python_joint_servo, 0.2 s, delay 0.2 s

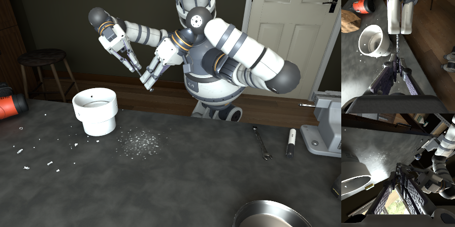R joints 133 17 100 75 -40 -59 -1, 434 129 172, -10 87 -49, -81 21 54, 10. L joints 155 66 90 113 -67 -79 -23, 419 205 141, 47 -40 -79, -88 -32 -36, 5. Torso joints 368. Camera 738 812 460, -46 -70 -54, -84 55 0
right.servo_j([2.318, 0.303, 1.740, 1.316, -0.698, -1.025, -0.014])
right.gripper.move(0.010)
left.servo_j([2.699, 1.149, 1.573, 1.968, -1.164, -1.385, -0.401])
left.gripper.move(0.005)
torso.move(0.368)

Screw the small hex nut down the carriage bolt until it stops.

right.servo_j([2.422, 0.312, 1.566, 1.320, -0.510, -0.966, 0.881])
right.gripper.move(0.000)
left.servo_j([2.695, 1.151, 1.570, 1.970, -1.165, -1.382, -0.403])
left.gripper.move(0.000)
torso.move(0.369)
